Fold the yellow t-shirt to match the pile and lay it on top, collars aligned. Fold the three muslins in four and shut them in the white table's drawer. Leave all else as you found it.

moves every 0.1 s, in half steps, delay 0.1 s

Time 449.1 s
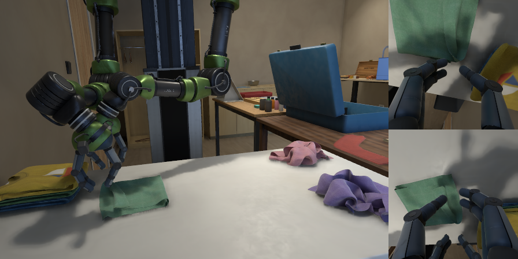C514 R437569387500600500402500478022t500480645i512519647m488519647e420516470 L432569421500600500408500461022t500520645i512481647m488481646e516515481

hold
R515502505 L513500502500498500500
R530504511 L521504502500496500500
R544508516 L532508503500494500500
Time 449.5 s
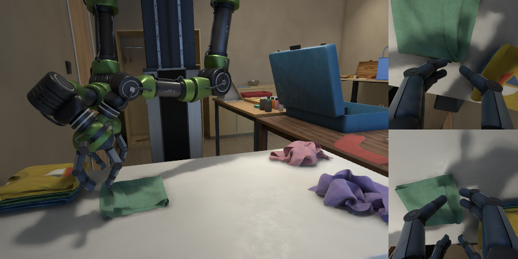C514 R438569388500600500402500478022t500480645i512519647m488519647e420516470 L433569421500600500408500461022t500520645i512481647m488481646e516516481

R549512518 L534512504500494500500
R551516519 L538516504498494499500
R553518520 L540518505498494499500
R554520518 L542520506500494500500
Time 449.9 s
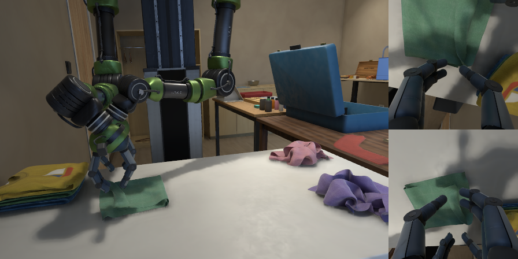C514 R446572391500600500402500478022t500480645i512519647m488519647e421516473 L439571421500600500410500457022t500520645i512481647m488481646e520516484

R554522518 L544522507500494500500
R555524519 L546526508
R556526522 L547528508
R546530519 L540530509
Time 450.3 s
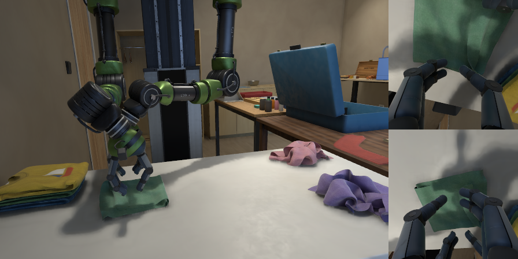C514 R456576394500600500402499478022t500480645i512519647m488519647e422516474 L447576422500600500411500455022t500520645i512481647m488481646e525517488

R531532514 L526532506
R511536505 L510536503
R497536501 L496536500
R491526500 L492524498
